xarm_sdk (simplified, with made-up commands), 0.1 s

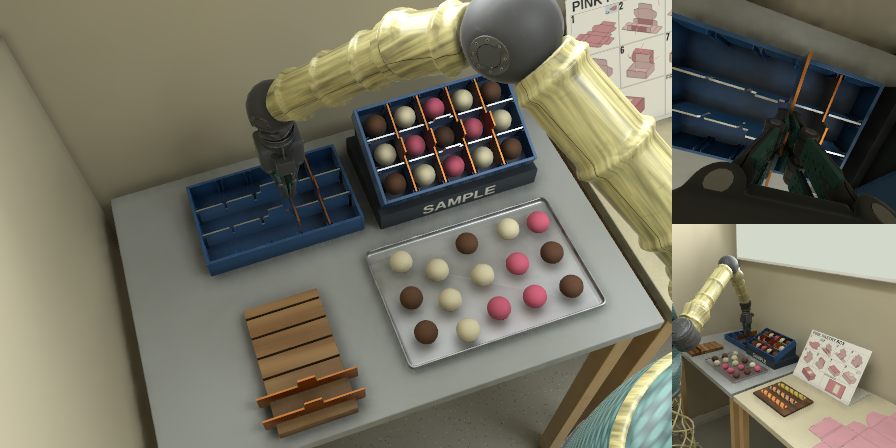R 880 -100 952, 5 -2 -100, -46 -89 -1, 2. Base. Camera 180 387 2100, 41 -35 -84, -72 -69 -6
arm.set_servo_cartesian([879.7, -100.2, 952.1, -179.7, -3.2, -27.6])
arm.set_gripper_position(17)
base.move(0.0, 0.0, 0.0)

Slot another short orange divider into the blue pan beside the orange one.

arm.set_servo_cartesian([879.0, -99.9, 945.8, -179.6, -3.3, -27.6])
arm.set_gripper_position(0)
base.move(0.1, 0.0, 0.0)
